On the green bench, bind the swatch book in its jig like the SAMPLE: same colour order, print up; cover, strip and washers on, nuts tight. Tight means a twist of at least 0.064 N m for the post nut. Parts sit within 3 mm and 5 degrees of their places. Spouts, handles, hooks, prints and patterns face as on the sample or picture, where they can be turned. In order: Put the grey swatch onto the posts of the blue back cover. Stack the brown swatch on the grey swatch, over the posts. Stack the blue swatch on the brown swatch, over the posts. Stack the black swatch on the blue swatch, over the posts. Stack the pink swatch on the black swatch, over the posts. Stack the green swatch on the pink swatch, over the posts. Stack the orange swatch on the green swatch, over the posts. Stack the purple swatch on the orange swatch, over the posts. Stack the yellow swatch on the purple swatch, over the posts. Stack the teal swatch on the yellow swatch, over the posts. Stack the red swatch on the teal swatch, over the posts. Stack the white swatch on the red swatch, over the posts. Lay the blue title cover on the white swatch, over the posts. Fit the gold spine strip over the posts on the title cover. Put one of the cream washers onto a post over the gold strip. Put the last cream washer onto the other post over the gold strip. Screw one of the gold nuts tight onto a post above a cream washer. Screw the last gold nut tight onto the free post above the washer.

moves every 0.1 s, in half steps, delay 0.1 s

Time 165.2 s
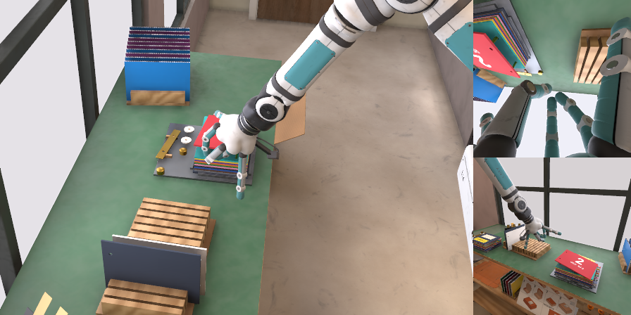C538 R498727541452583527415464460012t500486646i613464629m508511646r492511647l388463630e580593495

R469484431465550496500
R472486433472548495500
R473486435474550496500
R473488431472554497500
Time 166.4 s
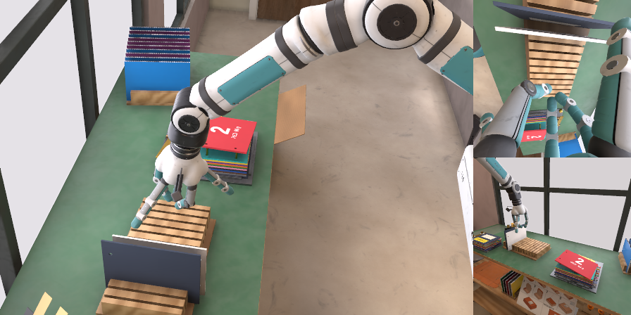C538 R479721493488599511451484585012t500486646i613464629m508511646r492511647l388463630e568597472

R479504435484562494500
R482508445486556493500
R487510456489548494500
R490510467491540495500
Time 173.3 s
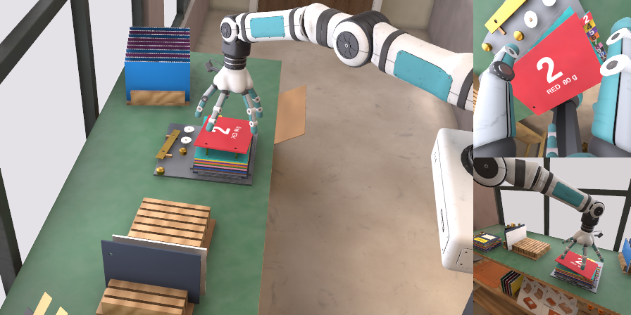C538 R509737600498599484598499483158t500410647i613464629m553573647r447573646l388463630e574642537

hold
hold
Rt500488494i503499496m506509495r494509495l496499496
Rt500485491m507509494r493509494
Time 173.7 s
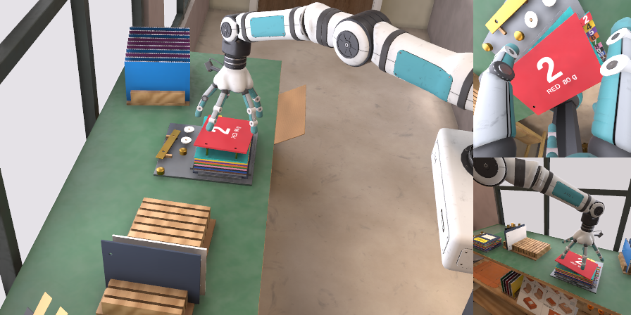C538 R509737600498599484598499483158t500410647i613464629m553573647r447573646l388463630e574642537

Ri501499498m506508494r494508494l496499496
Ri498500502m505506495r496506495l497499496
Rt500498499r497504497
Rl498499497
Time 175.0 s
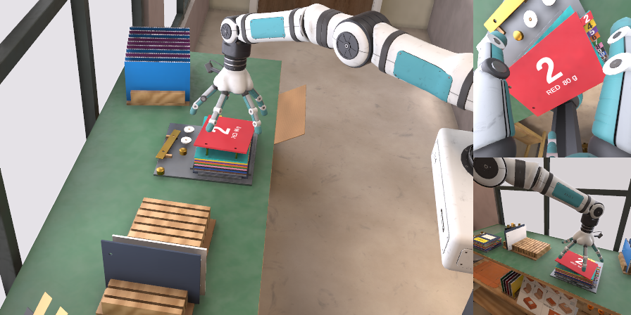C538 R509738600498599484598499483158t500395638i612463629m562585639r438585638l385463627e574643537

R502526495
R502528495
R502526495
R502520495
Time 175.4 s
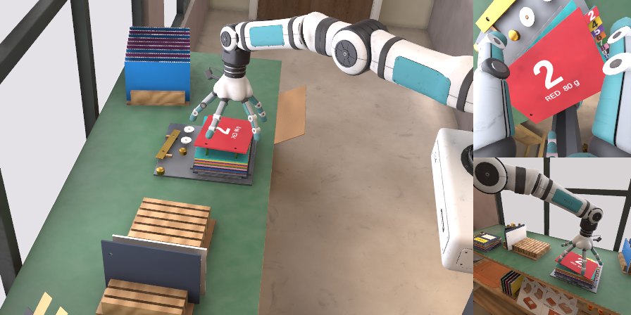C538 R509744599498599484598499483158t500395638i612463629m562585639r438585638l385463627e574648537

R503516497501500502500
R503510497
R501504497
R501500497
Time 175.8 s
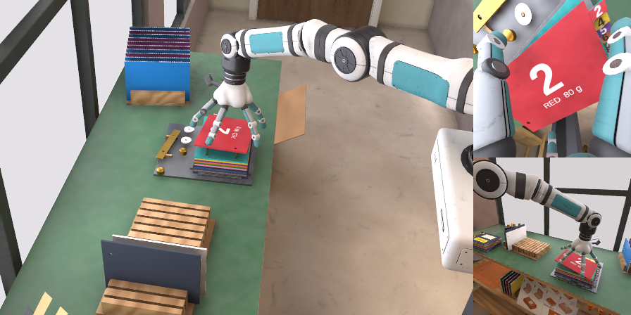C538 R509748599497599484598500483158t500395638i612463629m562585639r438585638l385463627e574651537

hold
hold
Rt500517508i501500500m490487508r510486508l502500502
Rt500520508m488484508r512484508
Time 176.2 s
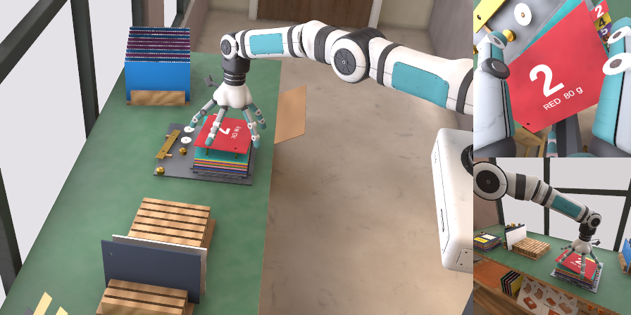C538 R509749599497599484598500483158t500395638i612463629m561584639r438585639l385463627e574652537

Rt500520506m488483506r512483506
Rt500514502m491488502r509488502
Rt500505502m498498501r502498501
Rt500505504i498501502m497495503r503495503l501501501
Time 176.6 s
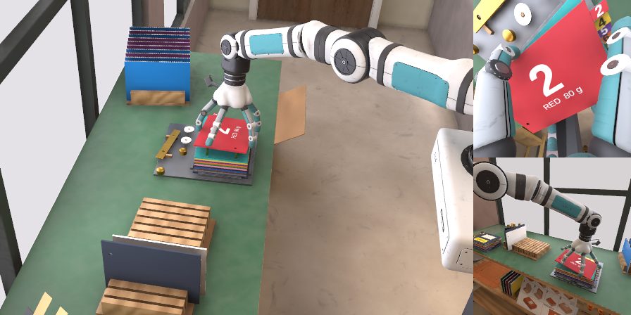C538 R509749599497599484598500483156t500413645i613463629m550570645r450570645l387463629e574652537

Rt500511505i495502505m493489504r507489504l504502504
Rt500516505i494502505m491485504r510484504l507503506
Ri494502505m492486504r508486504l508502506
Rt500519504i494502505m492486503r508485503l507502505
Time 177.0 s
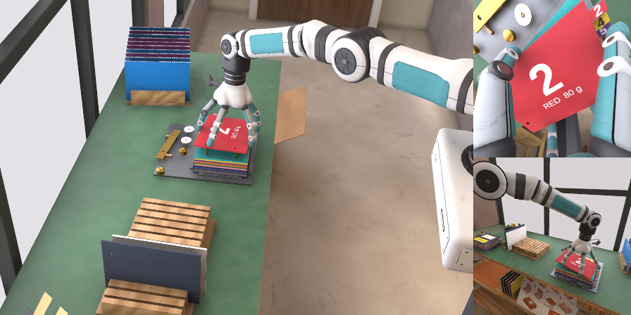C538 R509748599497599484598500483154t500413647i608465634m549568647r451568647l393465634e574651537

Ri494502505l506502504
Ri494502505m493486503l506502504
Rt500518504i494502504r507485503l506502504
Ri497501502l507502504
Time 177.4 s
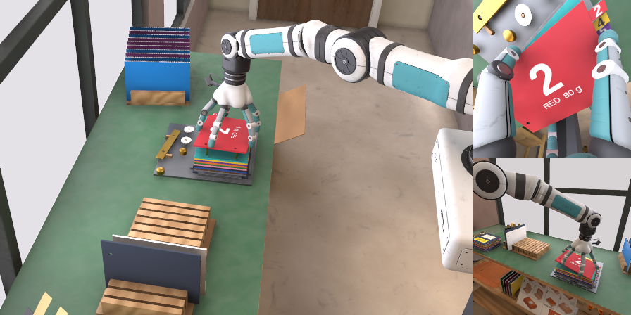C538 R509748599497599484598500483153t500413647i602467639m548568647r451568647l400468639e574651537

hold
Ri496501502m494485503r506485503l507502504
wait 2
Ri508498494r506484503l493498495
Rl492497494
Ri508498494r506485503l492498494
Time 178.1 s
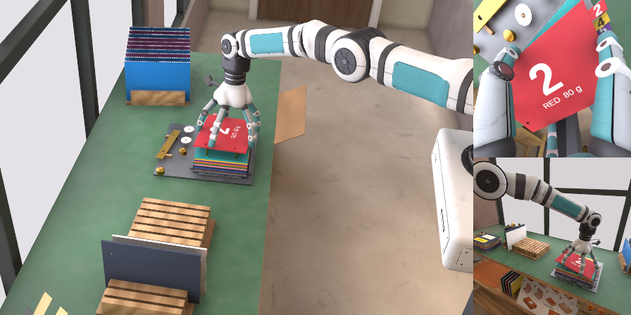C538 R509748599497599484598500483153t500413647i603467637m549567647r451567647l401467639e574652537

Rt500519504i505498495l492498494
Ri503499498l492498494
Ri501499499l494498495
hold
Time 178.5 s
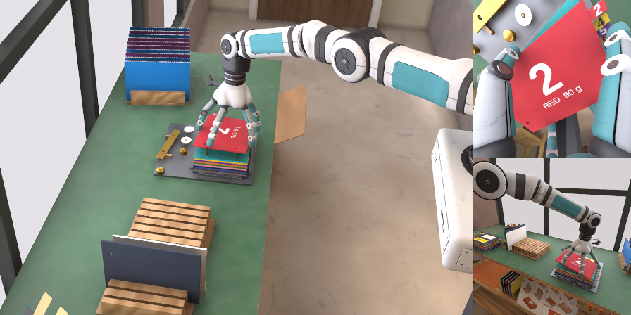C538 R509748599497599484598500483153t500413647i610465632m549567647r451567647l390465632e574652537

hold
hold
R503498497
R503494497
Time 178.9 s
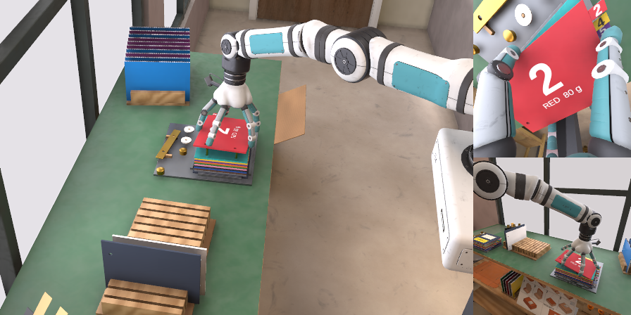C538 R509748599497599484598500483153t500413647i605466636m549567647r451567647l388464630e574651537

R501490497502498499500
R501486497506496499500
R499482498509496500500
R499480498511494500500
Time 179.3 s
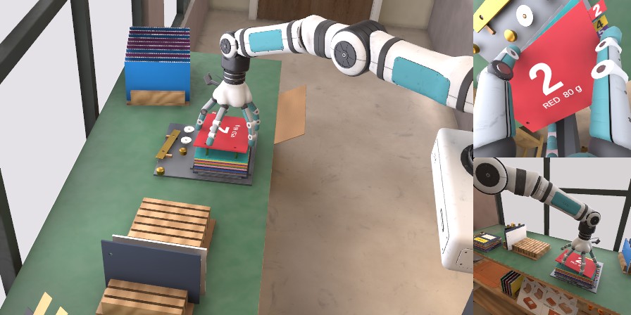C538 R509747599498599487599500484153t500413647i605466636m549567647r451567647l388464630e574648537

R500478500513494499500
R500478500514494498500
R501482497513494499500
R501486497508496499500
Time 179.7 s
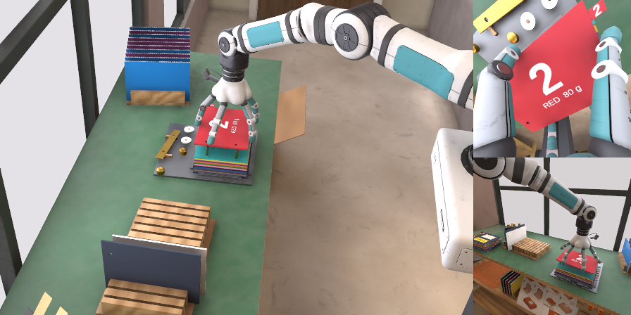C538 R509743600499600496599500489153t500413647i605466636m549567647r451567647l388464630e572637535

R501488497506498499500
hold
R501494497
hold
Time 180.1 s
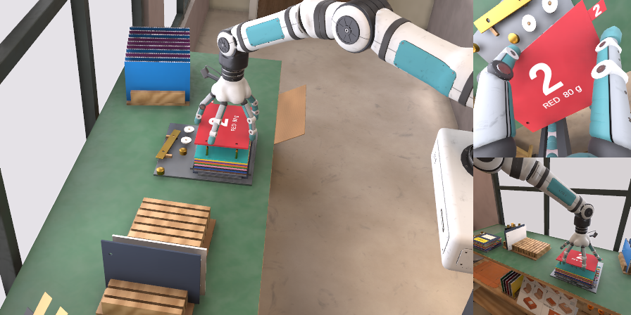C538 R508742600500600500600500490153t500413647i605466636m549567647r451567647l388464630e572633534

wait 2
R504502498501498502500
R505508498
R505510498501500502500
R503508497
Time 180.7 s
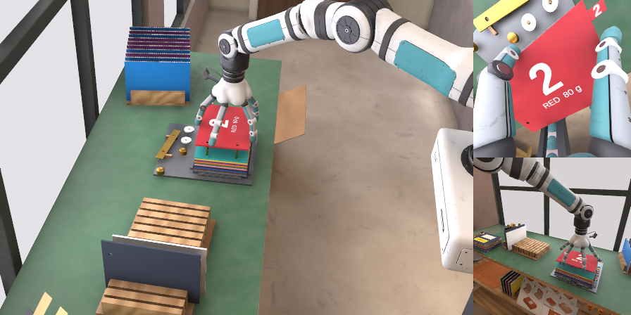C538 R509743600499600500600501491153t500413647i605466636m549567647r451567647l388464630e572633534

R501506497
R501506497
R501508497
R502506499
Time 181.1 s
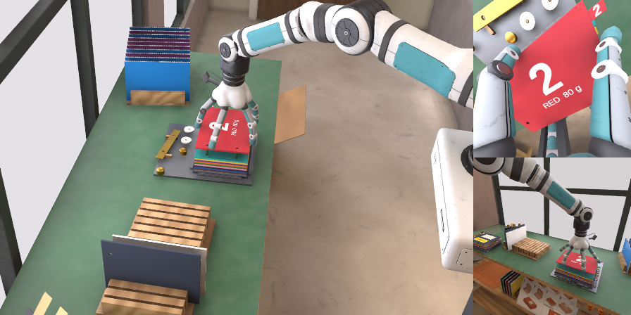C538 R509746599499600500600501491153t500413647i605466636m549567647r451567647l388464630e572634534

R502502499
hold
hold
R503500497
R501502497
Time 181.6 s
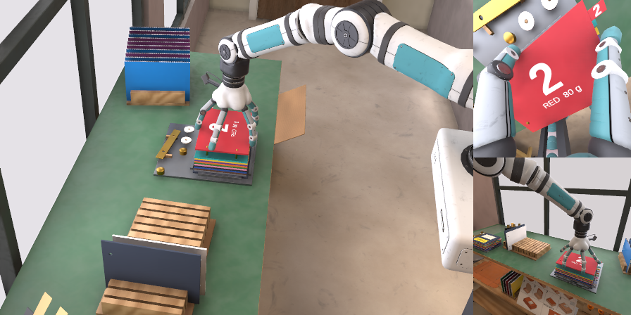C538 R509747600498600500600502491153t500413647i605466636m549567647r451567647l388464630e572635534

R501508497
R501512497
R503514497
R502510499
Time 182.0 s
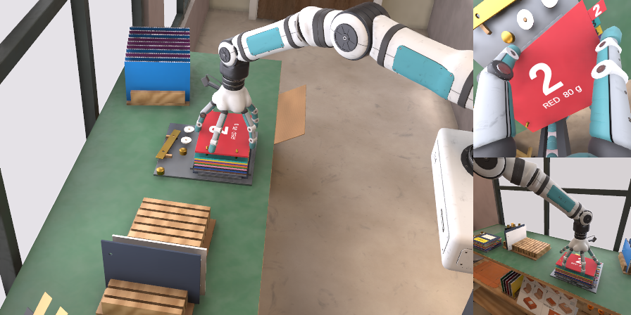C538 R509749599499600500600501491153t500413647i605466636m549567647r451567647l388464630e572637534

R502508499
R501504497
R501500497
hold
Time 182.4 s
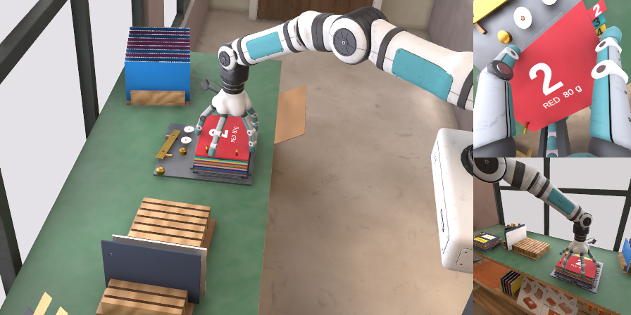C538 R509752600499600500600502491153t500413647i605466636m549567647r451567647l388464630e571640534

hold
Rt500491496i503499497m502503499r498503499
Rt500490495
Rt500490495m503504499r497504499
Rt500496498i503499497
